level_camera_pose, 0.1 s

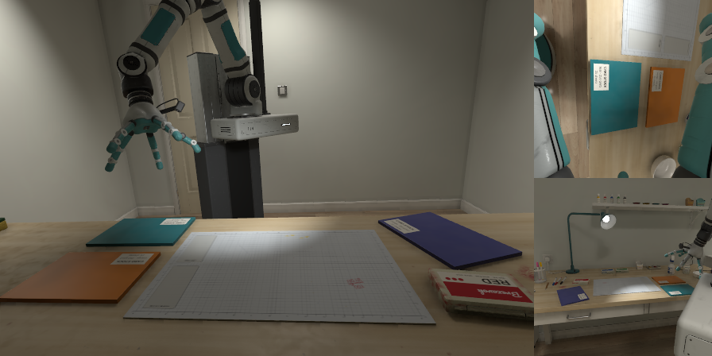R -293 110 681, 23 90 -37, -81 -3 -58, 158, tips 0 -117 127, 111 -36 130, 69 96 129, -69 96 129, -111 -36 130. Camera 285, -1 25 97, 100 6 0
R427528420523590463419497442158t500500500i500500500m500500500r500500500l500500500

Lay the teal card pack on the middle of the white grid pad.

R425533416521594473434493425158t500499499i501500499l499500499
